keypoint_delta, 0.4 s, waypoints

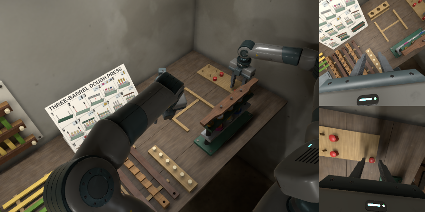R 377 949 956, 0 100 0, 67 0 -74, 51. L -31 683 548, -10 93 36, 96 0 28, 47. Base. Camera 997, -5 75 66, 100 6 0

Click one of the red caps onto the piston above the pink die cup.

R500520500500500500500500500 L499500500501499500501499499 B500500500
